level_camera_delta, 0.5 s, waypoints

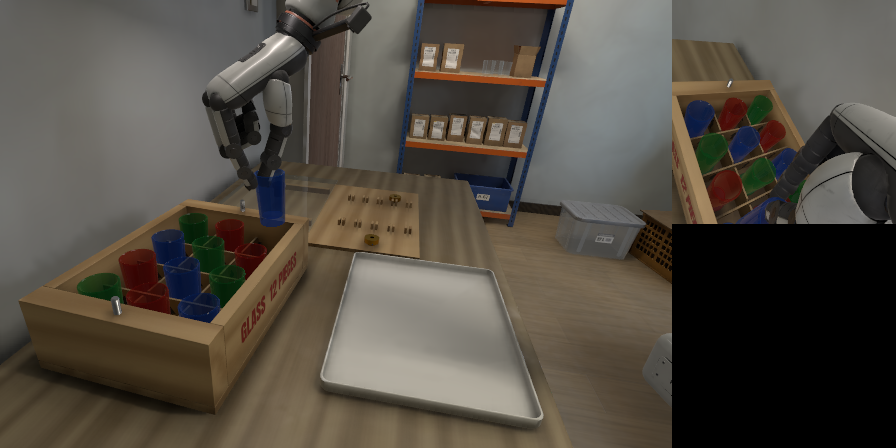R -107 189 558, 6 100 1, -92 6 -39, 0, tips 21 55 176, 23 74 178, 9 64 89, -14 61 79, -31 60 72. Base. Camera 376, 2 42 91, 100 -6 0

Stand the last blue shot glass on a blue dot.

R495504503500500501501t501513496i502488496m500500501r500500500l501500500 B500500500
